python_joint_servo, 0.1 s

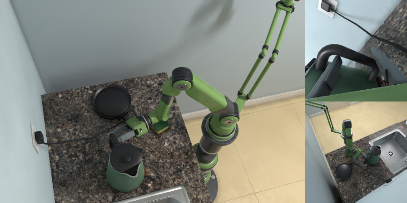R joints -28 40 136 119 99 17, 365 333 117, 51 85 -8, 57 -42 -70, 73. Camera 33 771 1377, 19 -47 -86, -87 -49 7
arm.servo_j([-0.496, 0.701, 2.380, 2.077, 1.724, 0.289])
arm.gripper.move(0.073)

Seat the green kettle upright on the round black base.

arm.servo_j([-0.539, 0.704, 2.311, 2.151, 1.643, 0.353])
